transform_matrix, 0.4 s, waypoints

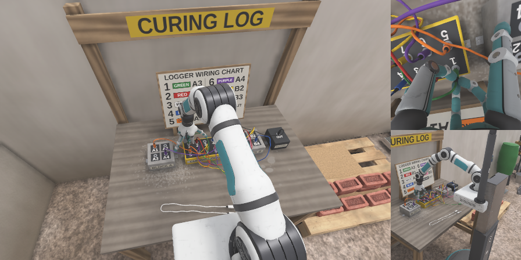R 678 96 99, 0 0 -100, 94 34 0, 8, tips 0 -11 133, 102 -33 139, 8 9 133, -7 11 133, -101 -33 138. Base. Camera 19 174 976, 63 -12 -76, -18 -98 0
matrix: -0.342 0.940 -0.001 0.678 0.940 0.342 -0.001 0.096 0.000 -0.002 -1.000 0.099; gripper: 0.008; thumb: 0.000 -0.011 0.133; index: 0.102 -0.033 0.139; middle: 0.008 0.009 0.133; ring: -0.007 0.011 0.133; little: -0.101 -0.033 0.138
base: 0.000 0.000 0.000

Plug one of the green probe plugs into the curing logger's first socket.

matrix: -0.342 0.940 -0.004 0.676 0.940 0.342 0.000 0.095 0.001 -0.003 -1.000 0.079; gripper: 0.000; thumb: 0.000 0.003 0.121; index: 0.096 -0.031 0.142; middle: -0.002 -0.001 0.122; ring: 0.001 -0.002 0.122; little: -0.092 -0.030 0.144
